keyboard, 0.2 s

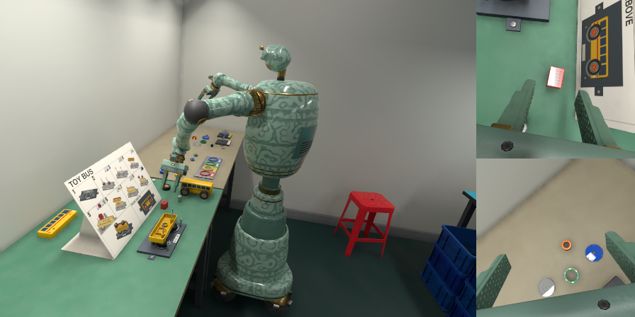R -195 393 2060, -51 77 39, 61 0 79, 110. L -238 634 1140, -15 86 -49, -96 -1 28, 47. Base. Camera 720, 4 37 93, 99 -12 0

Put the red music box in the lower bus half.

L> a2 f9 s6
